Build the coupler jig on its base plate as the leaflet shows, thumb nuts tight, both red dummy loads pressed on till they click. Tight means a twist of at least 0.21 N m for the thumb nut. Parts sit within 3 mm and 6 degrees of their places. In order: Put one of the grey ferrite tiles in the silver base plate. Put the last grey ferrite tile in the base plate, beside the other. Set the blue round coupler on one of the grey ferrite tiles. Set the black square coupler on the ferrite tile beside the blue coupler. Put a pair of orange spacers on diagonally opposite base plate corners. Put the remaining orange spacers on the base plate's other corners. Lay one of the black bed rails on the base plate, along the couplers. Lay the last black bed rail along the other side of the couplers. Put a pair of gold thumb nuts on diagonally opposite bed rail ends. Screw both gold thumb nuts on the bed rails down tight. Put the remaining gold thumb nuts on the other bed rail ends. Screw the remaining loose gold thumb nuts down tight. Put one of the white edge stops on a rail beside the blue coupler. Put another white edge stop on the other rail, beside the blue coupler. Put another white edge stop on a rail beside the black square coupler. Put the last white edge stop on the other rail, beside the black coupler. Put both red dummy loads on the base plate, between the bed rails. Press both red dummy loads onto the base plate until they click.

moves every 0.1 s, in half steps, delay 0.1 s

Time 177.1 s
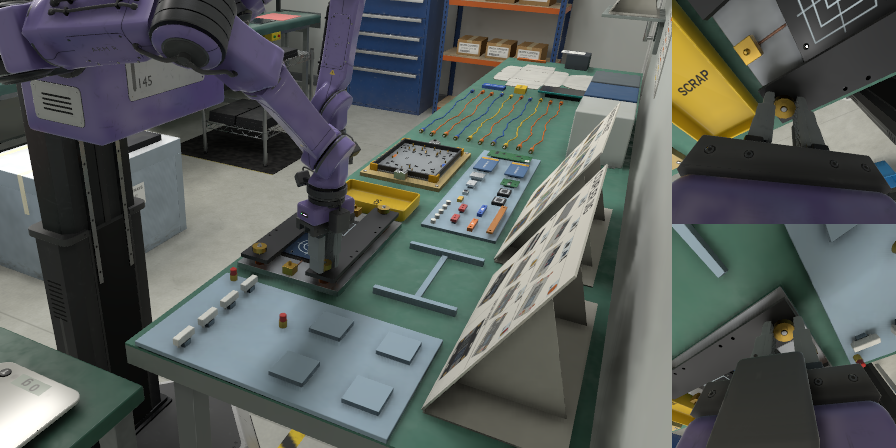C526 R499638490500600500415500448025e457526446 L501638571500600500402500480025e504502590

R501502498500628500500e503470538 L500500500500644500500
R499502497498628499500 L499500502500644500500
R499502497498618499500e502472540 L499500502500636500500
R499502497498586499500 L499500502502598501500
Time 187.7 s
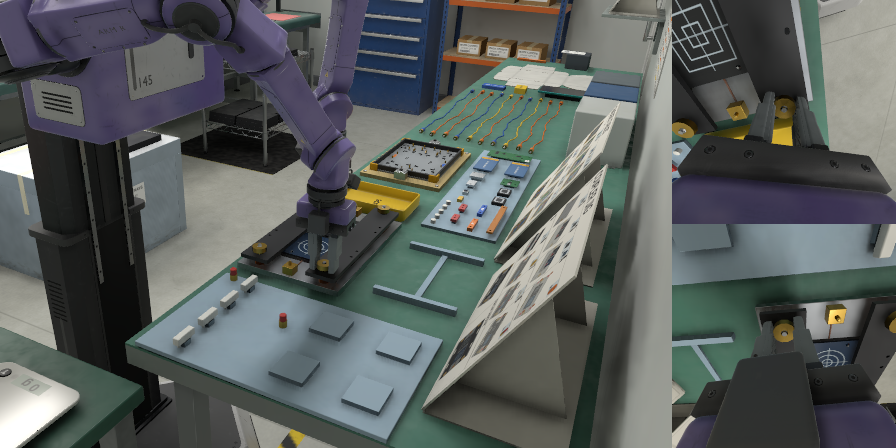C526 R499638490500600500406500535025e458520453 L501639571500600500437500578026e504500578

L500500500
hold
R500500500500478500500 L501500498500476500500
R498500499500442500500 L501500498500434500500
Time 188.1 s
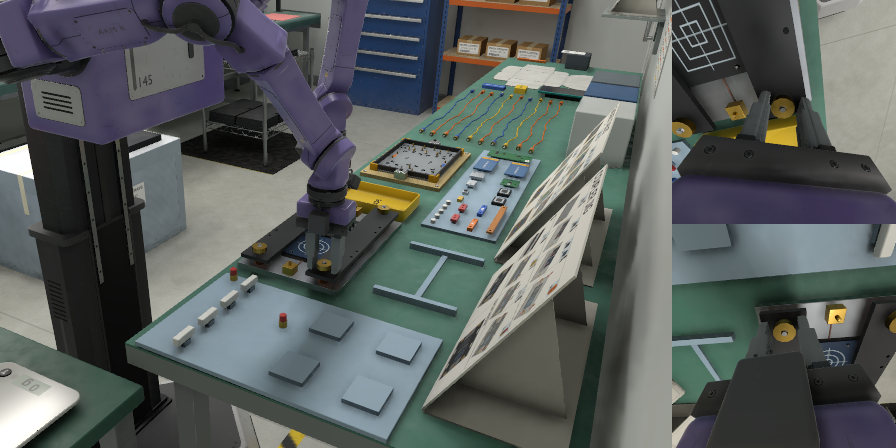C526 R500638490500600500406500535035e458521453 L500639571500600500437500577035e504500578

R499502497500406500500e498524467 L500500500500394500500
R500502500500384500500 L500500500500368500500
R500502500500376500500e496536456 L500500500500360500500
R500500500500374500500 L500500500500356500500
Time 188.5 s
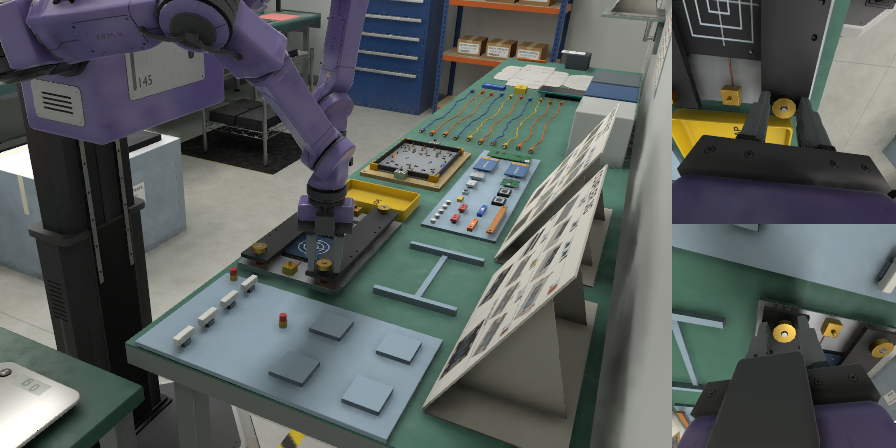C526 R499638490500600500401500488035e458524448 L501639571500600500406500534035e504501584

R500500500500374500500e494536459 L500500500500356500500
R500500500500374500500 L498500499500356500500
R500500500498374499500e494534469 L498500499500356500500
R500500500498374499500 L498500499500356500500
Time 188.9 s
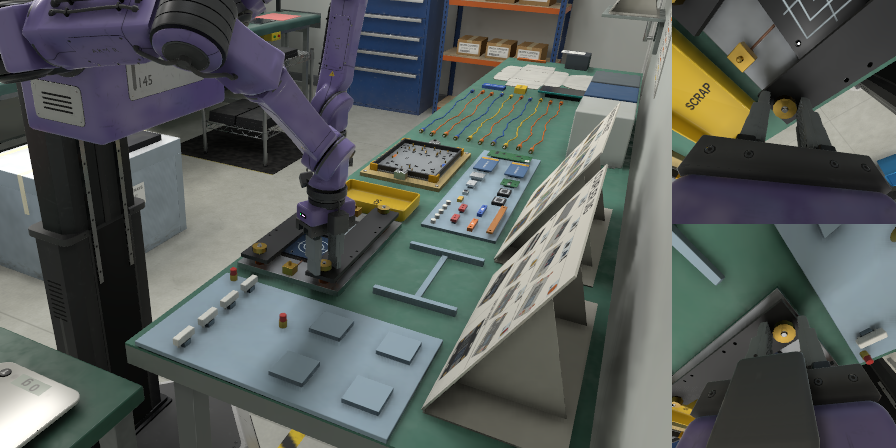C526 R499638490500600500431500428035e457529442 L501639571500600500409500458035e504504596

R500500500500374500500e492532473 L500500500500356500500e483534588
R500500500500374500500 L500498500500356500500
R498500499499372502500e493534475 L500500500500356500500
R500500500500372500500 L498500499500356500500
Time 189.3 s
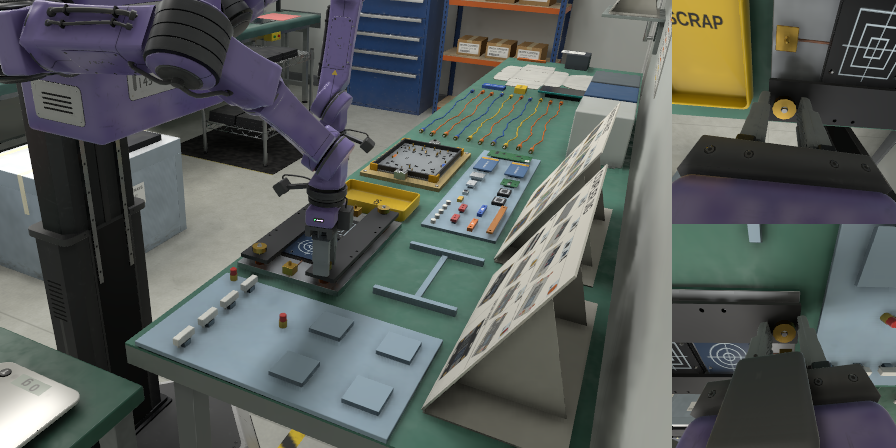C526 R500638490500600500492500400035e455534438 L501639571500600500466500406035e501509609

R500500500500374500500e492532480 L500500500500356500500e481534555
R500500500500374500500 L500500500500356500500e481534552
R500500500500374500500 L500500500500356500500
R498500499498374499500e493528485 L500500500500356500500e481532545
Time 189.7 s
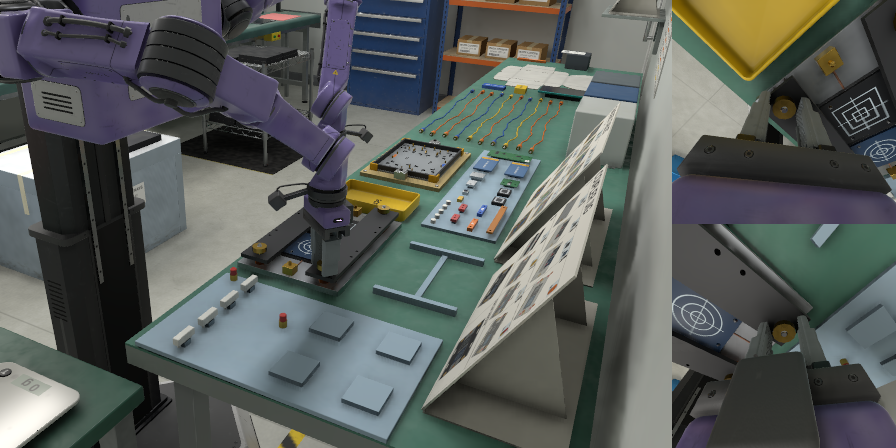C526 R500638490500600500557500418035e454539435 L501639571500600500542500409035e498514618

R500500500498374499500 L500500500500356500500
R500500500500374500500e492528487 L500500500500356500500e480532540
R500500500500374500500 L498500499500356500500
R500500500500374500500e492526487 L498500499500356500500e481530535
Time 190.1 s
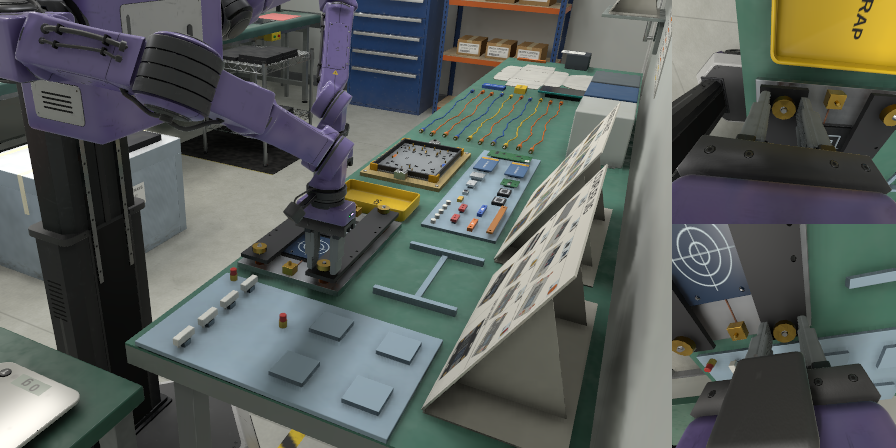C526 R500638490500600500596500473035e453543433 L501639571500600500594500465035e495519624

R500500500500372500500 L498500499500354500500
R500500500500372500500e492526490 L500500500499354502500e481528528
R500500500498374499500 L500500500499354502500e481526528
R500500500498374499500 L500500500499356502500
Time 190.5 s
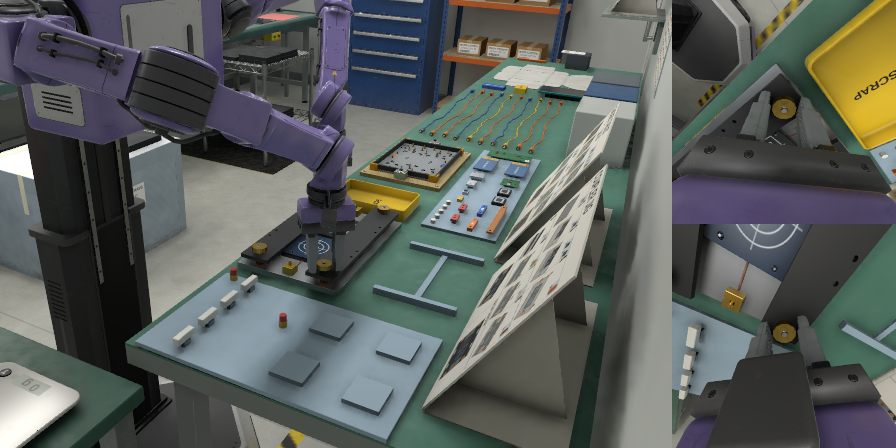C526 R500638490500600500591500541035e452546432 L500639571500600500591500542035e493523628

R500500500498374499500e493522493 L500500500500356500500e482530522
R500500500500374500500 L500500500502356501500
R498500499500374500500e491524492 L500500500502354501500e482528522
R500500500500374500500 L500500500500354500500
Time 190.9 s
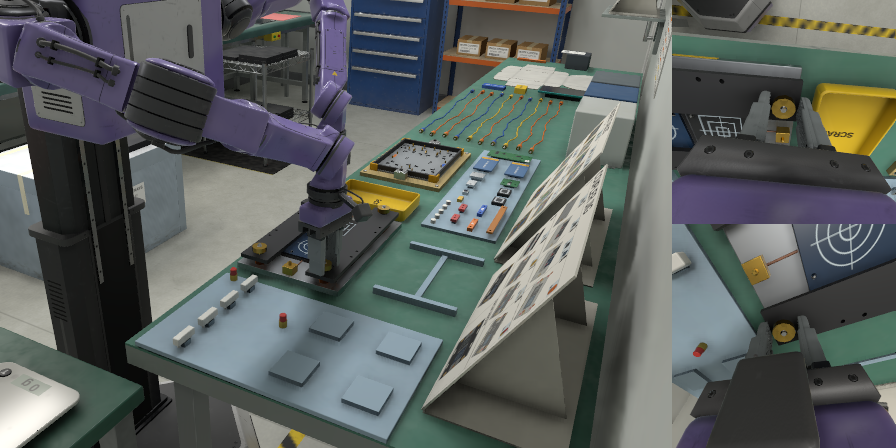C526 R500638490500600500545500589035e451550431 L501639571500600500535500594035e490527632

R500500500500372500500e492520494 L500500500500354500500e481526521
R500500500500372500500 L500500500500356500500
R500500500500394500500e493518495 L498500499500380500500e484522516
R500500500500430500500 L500500500500420500500
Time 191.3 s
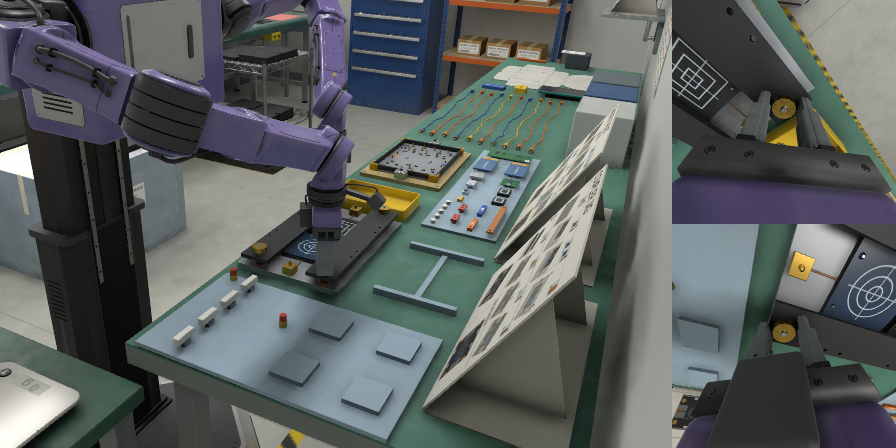C526 R500638490500600500487500599035e450552430 L501639571500600500467500594035e488530634

hold
hold
R500500500500498500477 L500498500500498500477
hold
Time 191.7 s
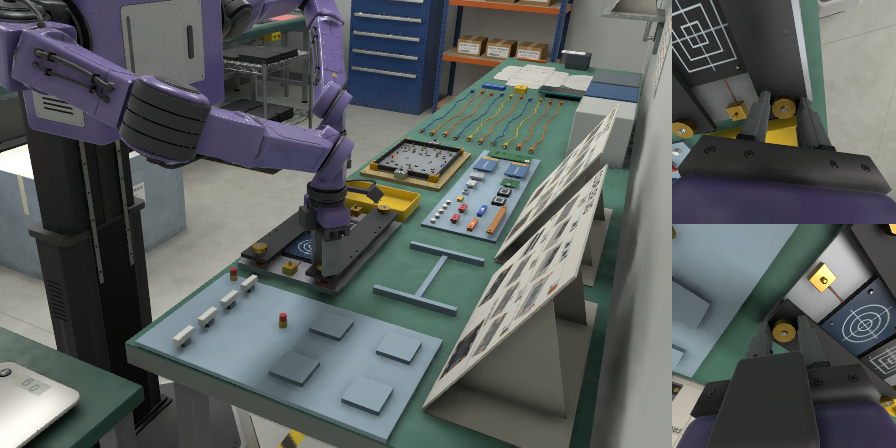C526 R500638490500600500457500590035e450553430 L501639571500600500437500577035e487531635

hold
hold
R498500499500520500500 L498498499500524500500
R498500499500558500500e502492501 L498500499500566500500e506492495
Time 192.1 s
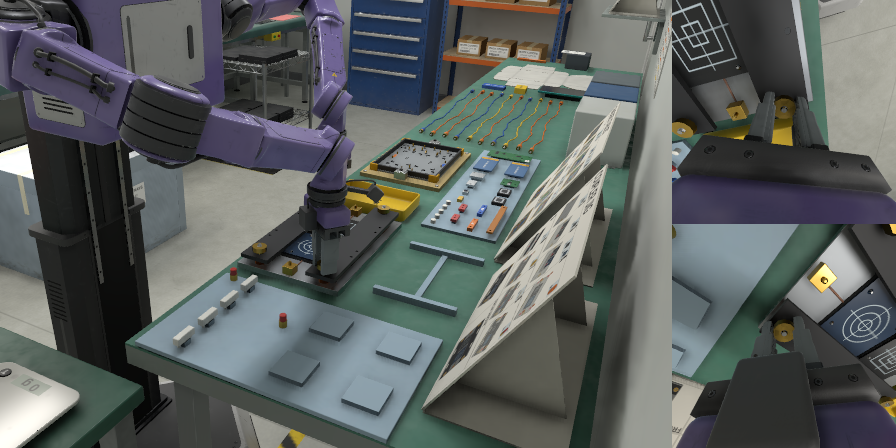C526 R500638490500600500458500591025e450553430 L501639571500600500438500578025e487531635

R498500499500594500500 L498500499500608500500
R498500499500616500500e505486503 L498500499500634500500e514480487
R498500499500624500500 L500500500500642500500
R498500499500626500500e507484505 L500500500500646500500e515478486
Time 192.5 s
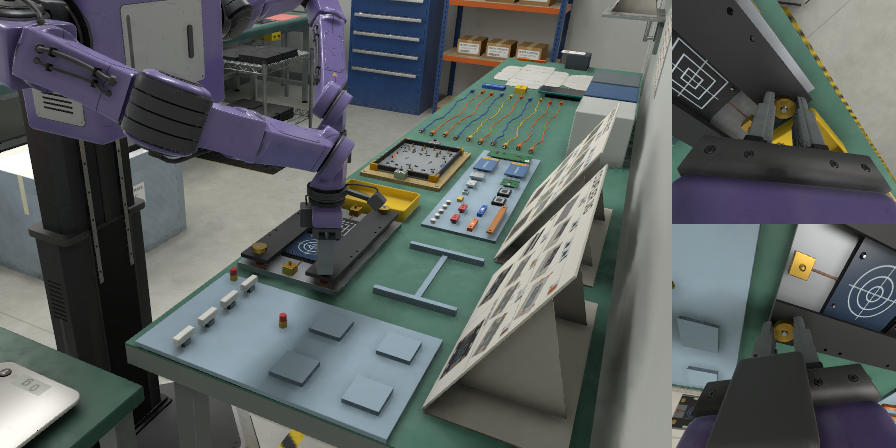C526 R500638490500600500511500599025e450551430 L501639571500600500496500600025e489529633

R500500500500626500500 L500500500500646500500
R499500502500626500500e505484506 L500500500500646500500e516478480
R499500502500626500500 L499500502500646500500
R499500502500626500500e505482506 L499500502500646500500e516476477
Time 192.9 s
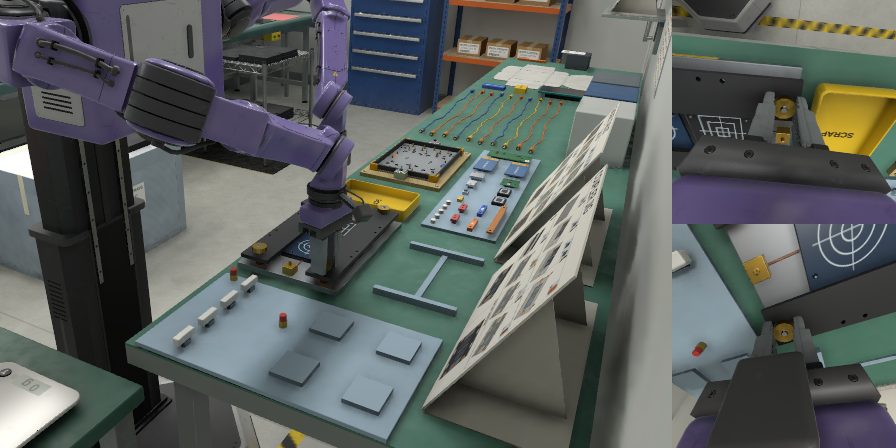C526 R500639490500600500572500570025e452548431 L501639571500600500568500573025e492525630

R499500502500626500500 L499500502500648500500
R499500502500628500500e505480506 L499500502500646500500e516474477
R499500502500628500500 L499500502500646500500
R500500500501628498500e504480508 L499500502500646500500e517472473
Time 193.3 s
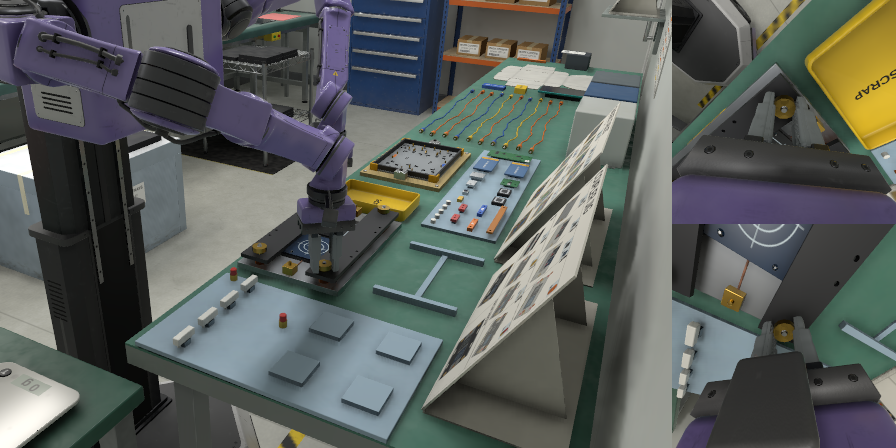C526 R500639490500600500600500508025e453544433 L501639571500600500600500503025e495521625

R500500500501626498500 L499500502500648500500
R500500500501626498500e506478509 L501500503500648500500e517470465
R500500500501626498500 L502500501500648500500
R500500500500628500500e506478512 L502500501500646500500e517470461
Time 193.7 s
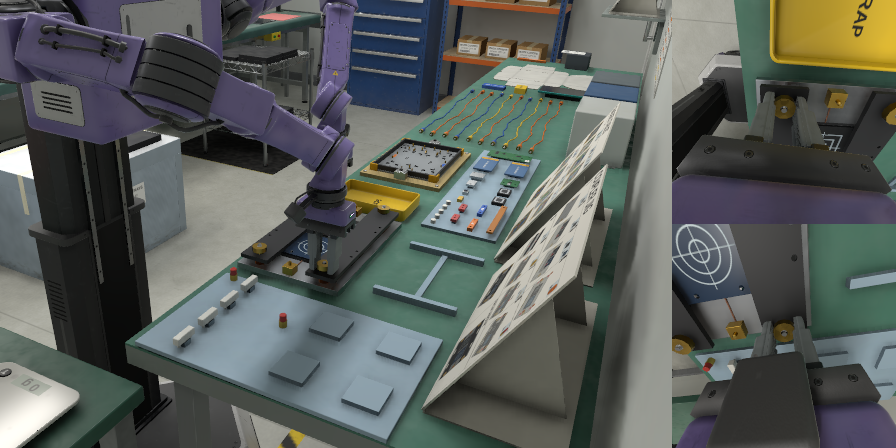C526 R499639490500600500582500443025e454541434 L500639571500600500572500430025e497516620

R500500500500626500500 L502500501500646500500
R500500500500628500500e507476515 L502500501500646500500e517470454
R500500500500626500500 L502500501500646500500
R500500500500628500500e508474520 L502500501500646500500
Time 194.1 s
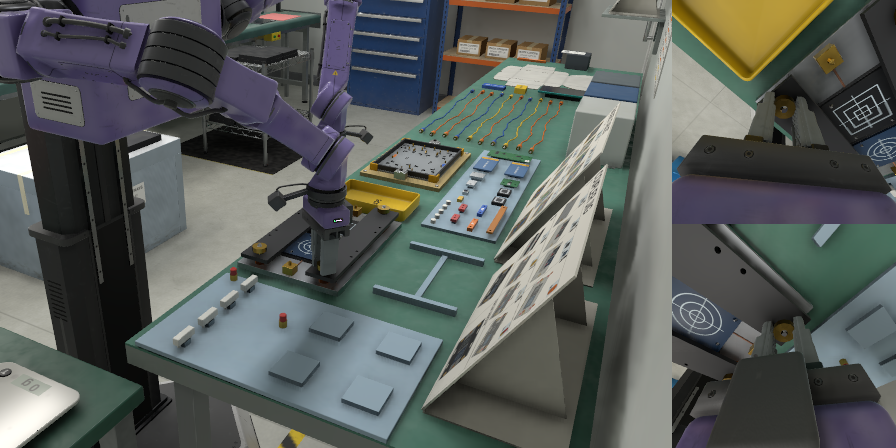C526 R499639490500600500528500404025e455537437 L500639571500600500501500400025e500511612

R500500500500626500500 L502500501500646500500
R501502498500626500500e507472522 L502500501500648500500
R501502498500626500500 L502500501500646500500
R501502498500628500500e506472523 L502500501500648500500
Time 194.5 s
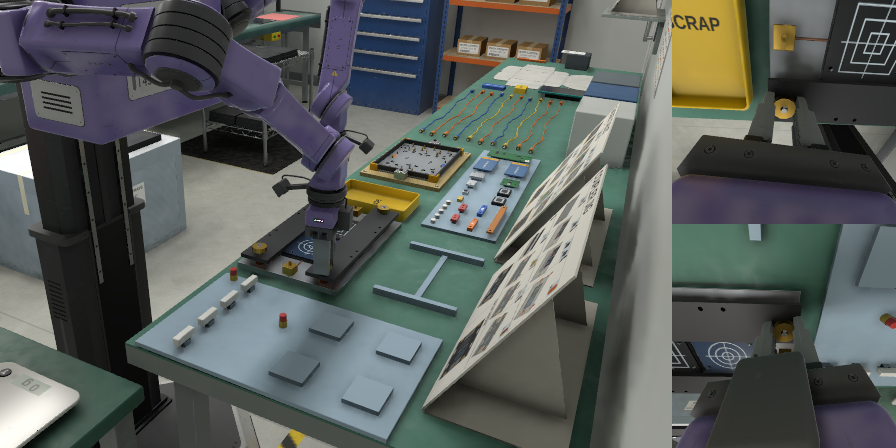C526 R499639490500600500461500408025e456532441 L500639571500600500429500429025e503506601

R501502498501628498500 L500500500500646500500
R501502498501626498500e505470528 L500500500500646500500
R501502498500626500500 L500500500500646500500
R501502498500626500500e504472532 L500500500500646500500
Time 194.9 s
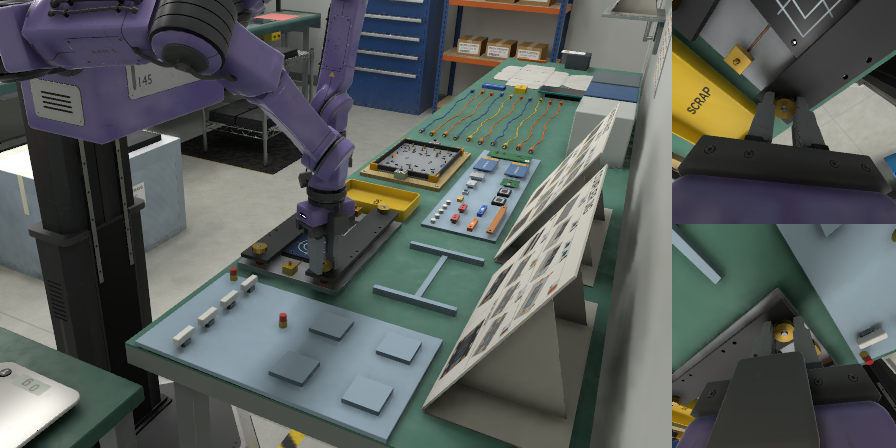C526 R499639490500600500411500454025e457527445 L501639571500600500400500501025e505502587

R501502498500626500500 L500500500501646498500
R499502497500626500500e504472539 L500500500501646498500
R499502497498606499500 L500500500501622498500
R499502497498570499500 L500500500500580500500
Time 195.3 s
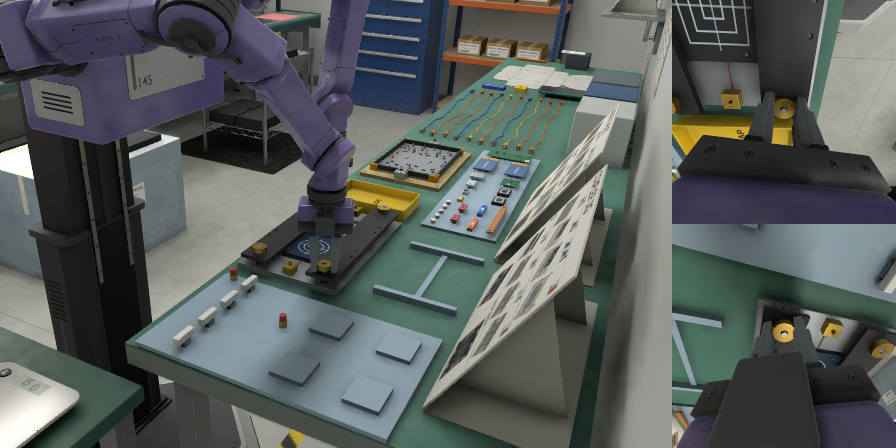C526 R499639490500600501402500519025e458522451 L501639571500600500430500571025e505500579

hold
hold
hold
hold
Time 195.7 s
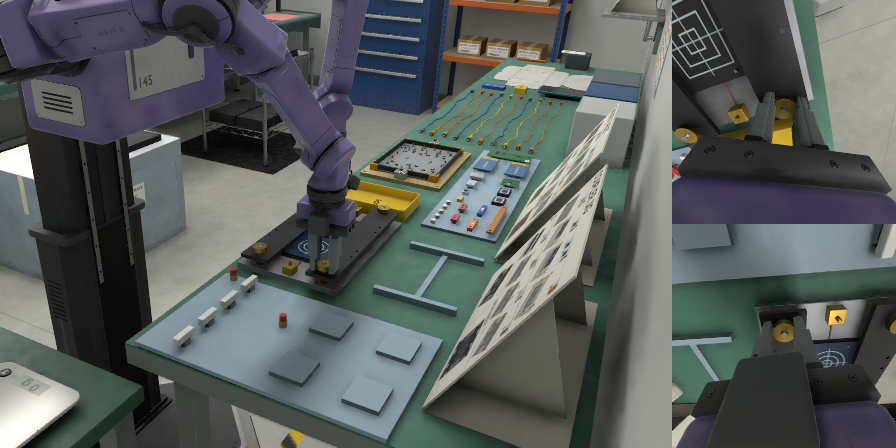C526 R500639490500600500406500534025e458521453 L501639571500600500442500582025e505500577

R500500500500500500500
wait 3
R500500500500498500510 L499500502500500500510
hold
hold
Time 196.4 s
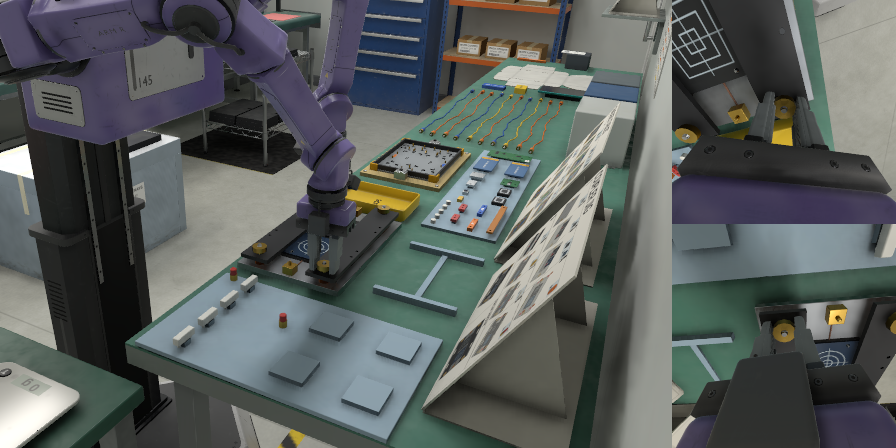C526 R500639490500600500406500534035e458521453 L501639571500600500442500582035e505500577

R500500500500500500500
R500500500500498500500
R498500499500466500500 L499500497500486500500
R499500497500422500500e498518472 L501500498500466500500
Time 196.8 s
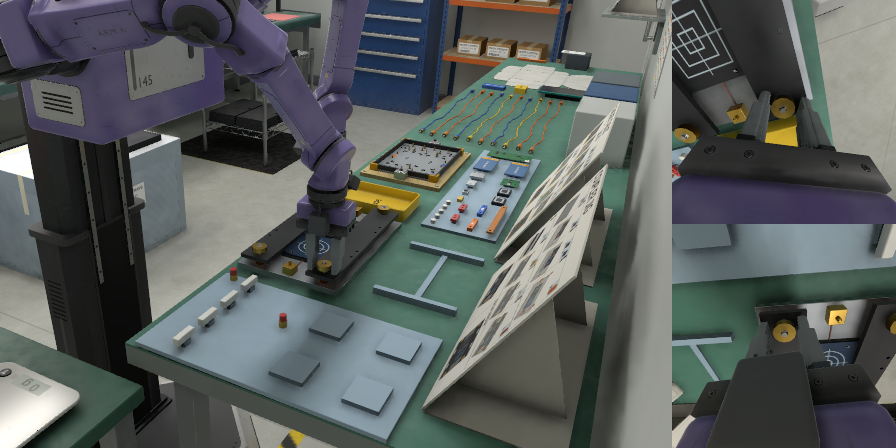C526 R500639490500600500406500533035e458521453 L501639571500600500442500582035e505500578

R499500497500384500500 L501500498500450500500
R499500497500364500500e496536453 L500498500500442500500
R500500500500358500500 L500498500500440500500
R500502500500356500500e493540457 L498500499500438500500
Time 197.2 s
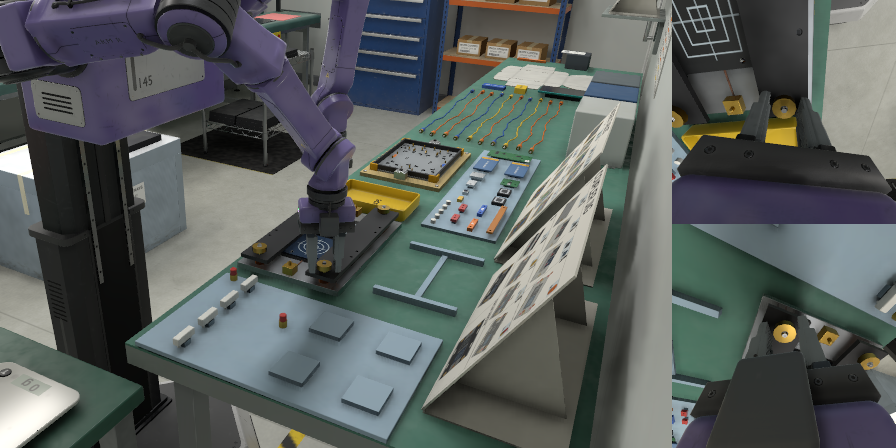C526 R499639490500600500406500466035e457526446 L501639571500600500421500562035e505500580

R500500500498354499500 L498500499500438500500
R500500500498354499500e493542464 L500500500500438500500
R500500500500354500500 L500500500500438500500
R500500500500356500500e491540467 L500500500500438500500
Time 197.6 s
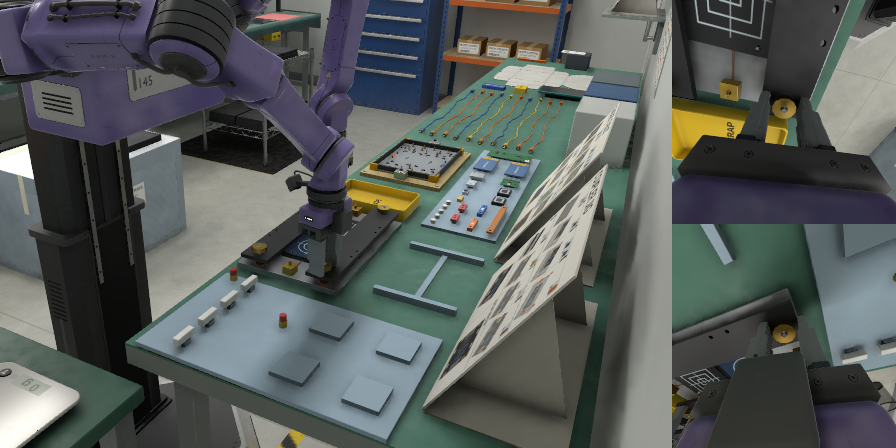C526 R500639490500600500449500414035e457530442 L501639571500600500407500536035e505501582

R500500500500356500500 L500500500500438500500
R500500500500356500500e491534474 L500500500500438500500
R499500502500356500500 L498500499500438500500
R500500500500356500500e491532482 L498500499500440500500
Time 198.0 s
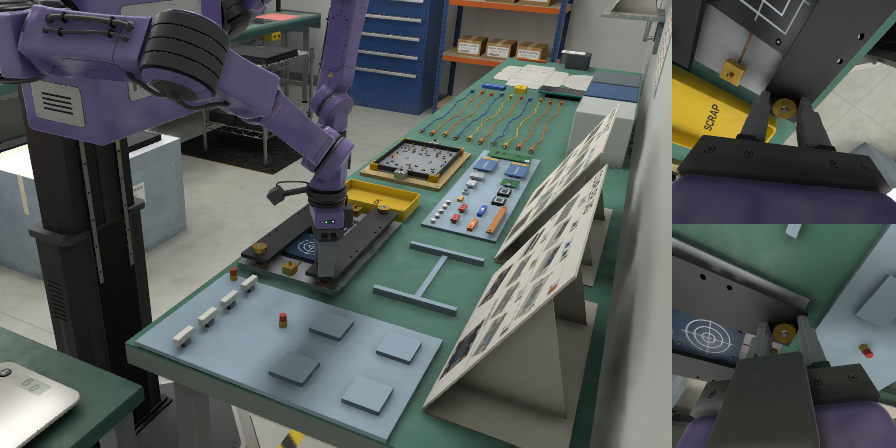C526 R499639490500600500534500406035e455537437 L501639571500600500400500498035e505502588

R500500500498356499500e491534482 L500500500500440500500
R500502500498356499500 L500500500502440501500
R500500500498356499500e490528483 L500500500500438500500
R500500500500354500500 L500500500500438500500
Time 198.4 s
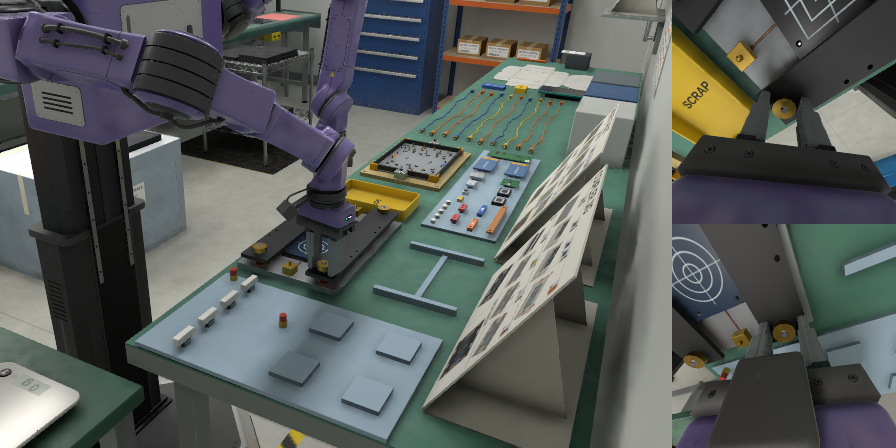C526 R500639490500600500590500457035e453542434 L501639571500600500406500466035e504503593

R500500500500354500500e490530486 L500500500500438500500
R500500500500354500500 L500500500500440500500
R500500500498356499500e491530489 L500500500500440500500
R499500497498356499500 L498500499500440500500
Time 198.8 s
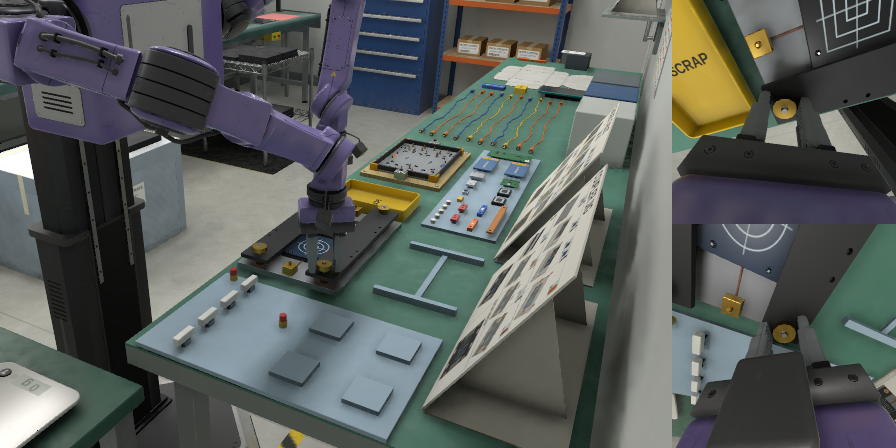C526 R500639490500600500594500534035e452546432 L501639571500600500423500437035e504505599

R500500500498356499500e491526492 L500500500500438500500e492516540
R500500500500356500500 L500500500500438500500
R499500502500356500500e493526495 L500500500500438500500
R500500500500356500500 L500500500500438500500
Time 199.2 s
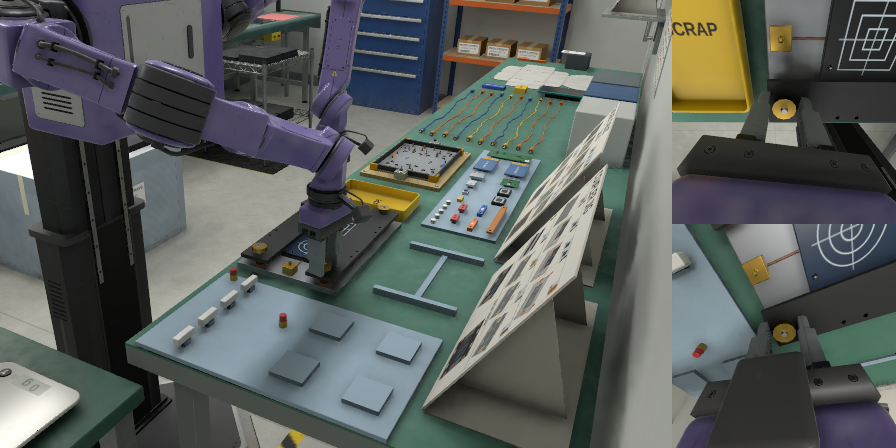C526 R500639490500600500543500590035e451550431 L501639571500600500448500415035e502507605

R500500500500354500500e492522494 L500500500500438500500
R500500500500358500500 L500500500500440500500
R500500500500390500500e493518495 L500500500500454500500
R500500500500432500500
